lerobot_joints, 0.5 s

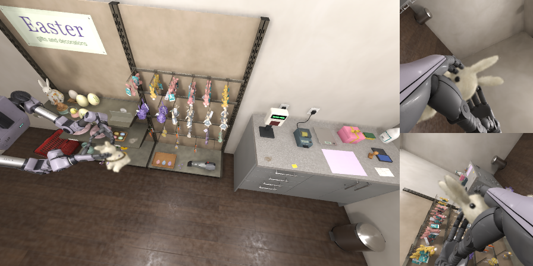R joints 36 -9 103 33 -61 77, 685 -73 303, 33 94 10, 92 -30 -24, 96, tips 14 -5 124, 30 143 97, 5 154 102, -20 145 97, -44 122 85. L joints 48 -11 81 56 -68 58, 689 -39 299, -11 -99 9, -96 13 23, 96, tips 15 12 123, 28 -120 114, 5 -125 122, -15 -93 123, -42 -114 94. Torso joints 474. Base. Camera 1332 -593 1194, 1 60 -80, 100 4 5
{"right_j1.pos": 35.7, "right_j2.pos": -9.1, "right_j3.pos": 102.6, "right_j4.pos": 32.8, "right_j5.pos": -61.3, "right_j6.pos": 76.8, "right_grip.pos": 100, "right_thumb_x.pos": 14.0, "right_thumb_y.pos": -5.0, "right_thumb_z.pos": 124.3, "right_index_x.pos": 30.3, "right_index_y.pos": 142.9, "right_index_z.pos": 97.0, "right_middle_x.pos": 5.0, "right_middle_y.pos": 153.7, "right_middle_z.pos": 102.1, "right_ring_x.pos": -20.1, "right_ring_y.pos": 144.8, "right_ring_z.pos": 96.9, "right_little_x.pos": -44.3, "right_little_y.pos": 122.1, "right_little_z.pos": 85.3, "left_j1.pos": 47.6, "left_j2.pos": -11.2, "left_j3.pos": 81.1, "left_j4.pos": 55.9, "left_j5.pos": -68.5, "left_j6.pos": 58.4, "left_grip.pos": 100, "left_thumb_x.pos": 15.1, "left_thumb_y.pos": 12.3, "left_thumb_z.pos": 122.8, "left_index_x.pos": 27.6, "left_index_y.pos": -119.6, "left_index_z.pos": 113.9, "left_middle_x.pos": 5.0, "left_middle_y.pos": -125.2, "left_middle_z.pos": 121.9, "left_ring_x.pos": -14.9, "left_ring_y.pos": -92.6, "left_ring_z.pos": 122.7, "left_little_x.pos": -42.5, "left_little_y.pos": -114.3, "left_little_z.pos": 94.1, "t1.pos": 473.9, "forward.pos": 0.0, "left.pos": 0.0, "turn_left.pos": 0.0}

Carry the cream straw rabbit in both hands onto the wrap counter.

{"right_j1.pos": 35.8, "right_j2.pos": -9.0, "right_j3.pos": 102.4, "right_j4.pos": 34.1, "right_j5.pos": -61.1, "right_j6.pos": 76.4, "right_grip.pos": 100, "right_thumb_x.pos": 14.1, "right_thumb_y.pos": -5.1, "right_thumb_z.pos": 124.3, "right_index_x.pos": 31.2, "right_index_y.pos": 143.2, "right_index_z.pos": 97.6, "right_middle_x.pos": 0.0, "right_middle_y.pos": 153.8, "right_middle_z.pos": 101.9, "right_ring_x.pos": -13.2, "right_ring_y.pos": 141.3, "right_ring_z.pos": 101.5, "right_little_x.pos": -45.4, "right_little_y.pos": 121.8, "right_little_z.pos": 85.5, "left_j1.pos": 47.8, "left_j2.pos": -11.2, "left_j3.pos": 80.5, "left_j4.pos": 56.7, "left_j5.pos": -68.6, "left_j6.pos": 58.1, "left_grip.pos": 100, "left_thumb_x.pos": 15.0, "left_thumb_y.pos": 11.9, "left_thumb_z.pos": 123.1, "left_index_x.pos": 27.3, "left_index_y.pos": -118.9, "left_index_z.pos": 114.7, "left_middle_x.pos": 5.0, "left_middle_y.pos": -122.9, "left_middle_z.pos": 123.2, "left_ring_x.pos": -15.0, "left_ring_y.pos": -93.3, "left_ring_z.pos": 121.6, "left_little_x.pos": -42.9, "left_little_y.pos": -114.8, "left_little_z.pos": 93.2, "t1.pos": 474.0, "forward.pos": 21.2, "left.pos": -0.5, "turn_left.pos": 0.0}
